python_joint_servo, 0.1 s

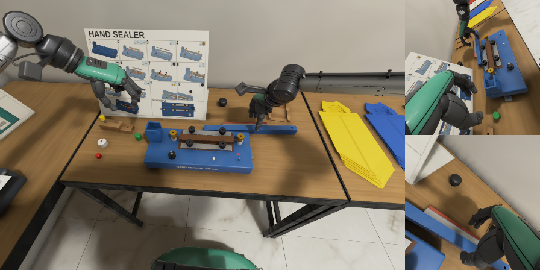R joints 106 41 -116 97 64 -52 66, 573 -141 50, -14 -1 -99, 99 5 -14, 55, tips 15 12 124, 24 82 125, 7 82 125, -10 40 66, -22 40 59. L joints 51 62 -30 103 97 -80 -41, 492 258 172, 0 0 -100, -36 93 0, 38, tips 15 -21 124, 24 -73 125, 6 -75 125, -10 -40 66, -21 -39 59. Torso joints 212. Base. Head 4 43. Camera 152 6 494, 61 6 -79, 8 -100 -1
right.servo_j([1.844, 0.707, -2.026, 1.685, 1.113, -0.911, 1.157])
right.gripper.move(0.055)
right.move_thumb(0.015, 0.012, 0.124)
right.move_index(0.024, 0.082, 0.125)
right.move_middle(0.007, 0.082, 0.125)
right.move_ring(-0.010, 0.040, 0.066)
right.move_little(-0.022, 0.040, 0.059)
left.servo_j([0.883, 1.090, -0.518, 1.791, 1.693, -1.403, -0.714])
left.gripper.move(0.038)
left.move_thumb(0.015, -0.021, 0.124)
left.move_index(0.024, -0.073, 0.125)
left.move_middle(0.006, -0.075, 0.125)
left.move_ring(-0.010, -0.040, 0.066)
left.move_little(-0.021, -0.039, 0.059)
torso.move(0.212)
base.move(0.000, 0.000, 0.000)
head.move(0.077, 0.746)

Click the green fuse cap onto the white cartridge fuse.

right.gripper.move(0.056)
right.move_middle(0.007, 0.083, 0.125)
right.move_little(-0.021, 0.040, 0.059)
left.servo_j([0.853, 1.106, -0.517, 1.800, 1.654, -1.344, -0.647])
left.gripper.move(0.034)
left.move_thumb(0.015, -0.022, 0.124)
left.move_index(0.024, -0.071, 0.125)
left.move_middle(0.006, -0.072, 0.125)
